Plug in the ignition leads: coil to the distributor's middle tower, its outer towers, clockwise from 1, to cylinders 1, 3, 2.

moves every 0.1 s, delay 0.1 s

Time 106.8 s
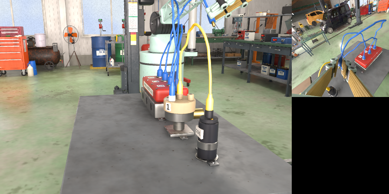C514 R549493450416551519541537583016e580445544

R502544497513488508500
R495545500513489508500
R489544502512489508500
R484543503512490507500
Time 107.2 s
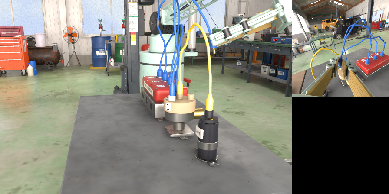C514 R548513449407534512521524595016e584452544

R482541505512491506500
R483534506510492505500
R485527506509493504500
R488520504507495502500
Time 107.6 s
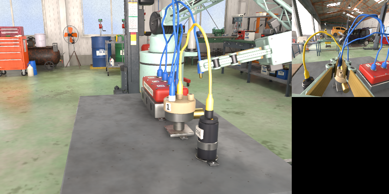C514 R541530451402521503505508600016e584454543

R490515503505496501500
R492511502504498500500
R494507501503498500500
R497504501501499500500
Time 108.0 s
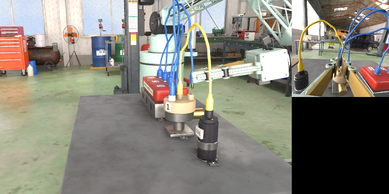C514 R537536452402518500500501600016e584454543

hold
hold
hold
hold
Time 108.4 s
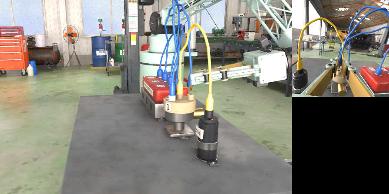C514 R536537452402518499499500600016e583453543

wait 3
R500499499
hold
R500500500
hold
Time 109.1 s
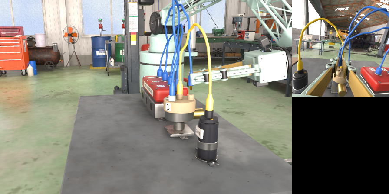C514 R536536452402518499499500600016e583453543

R500502500500500501500
R501506501501500502500
R501509501
R500510500
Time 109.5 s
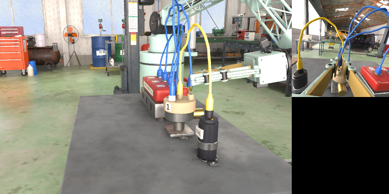C514 R536538453401517499499499600016e584456542

R499510500
R500510500
R500507500
hold
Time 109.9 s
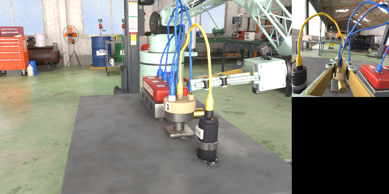C514 R536541453401516499499500600016e584459542

hold
hold
hold
R500505500
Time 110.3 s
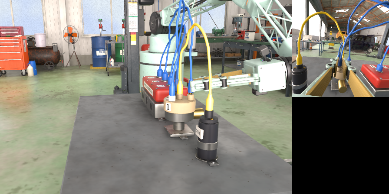C514 R536542453401516499499500600016e584459542

R500509500500500498500
R500512500
R500514500501500497500
R500513500
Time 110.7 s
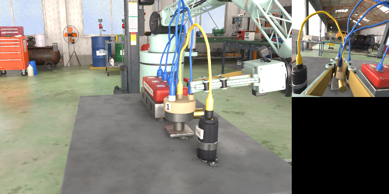C514 R536544453401516499499500600016e584461541

R499512500
hold
hold
R500513500
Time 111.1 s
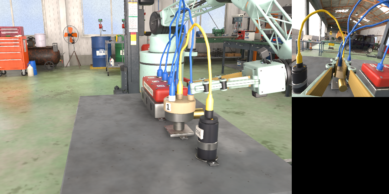C514 R536544452401515499499500600016e584461541

R500512500500500497500
R500508500
R500504500500500498500
R500501500
R500500500500500499500
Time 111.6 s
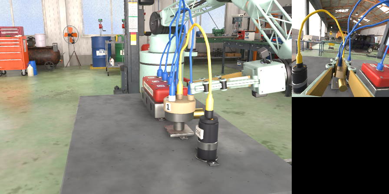C514 R536544452401516499499500600016e584460542

R500499500500500500500
hold
hold
R500499500500500500510
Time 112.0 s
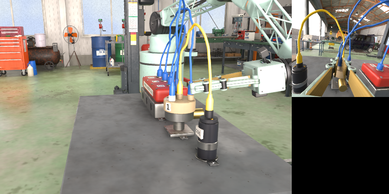C514 R536544452401516499499500600016e584460542

R500499500500500500509
hold
hold
R504500500
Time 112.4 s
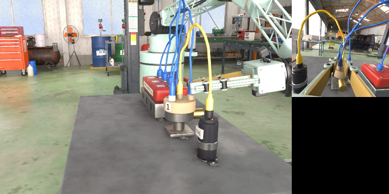C514 R536543452401516499499500600025e584460542

R513499500
R525497500
R537494500
R546492501500500500540
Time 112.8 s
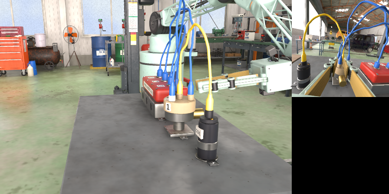C514 R547542452401517499499500600025e590463543

R551492501500500501540
R547493501500500501540
R534496500500500501540
R520496500500499501531
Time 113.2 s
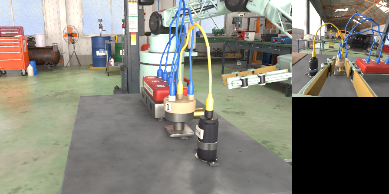C514 R565539453402517500500499600046e598470546

hold
R501500500
R500501500500500501500
hold
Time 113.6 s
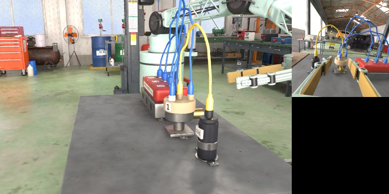C514 R568538453401517499499499600070e601473547

hold
hold
hold
hold
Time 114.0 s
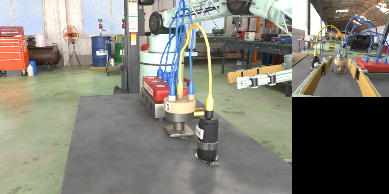C514 R568538453401516499499499600070e601473547

hold
hold
hold
hold
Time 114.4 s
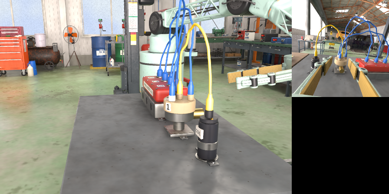C514 R568538453401516499499499600070e601473547

done
